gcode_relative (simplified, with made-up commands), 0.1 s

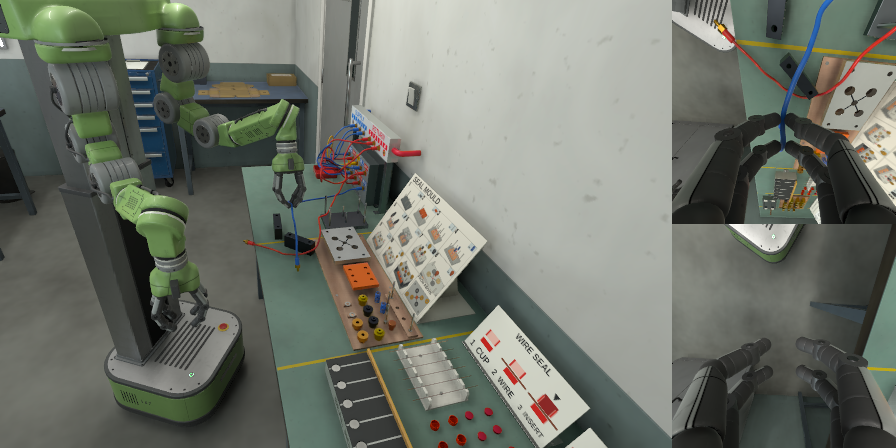R 405 -422 122, 0 0 -100, 82 57 0, 27, tips 18 -21 147, 18 21 146, -18 22 146, -18 -21 146. L 488 38 192, 16 -24 -96, 84 55 0, 3, tips 18 7 148, 18 -11 148, -18 -10 148, -18 9 148. Base. Camera 837 -938 756, -17 83 -52, 97 24 6

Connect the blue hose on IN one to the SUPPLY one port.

T1 G91 G1 X0.0 Y0.0 Z0.0 A0.0 B0.0 C0.0 S26.5
T2 G91 G1 X0.0 Y0.0 Z0.0 A0.0 B0.0 C0.0 S0.0
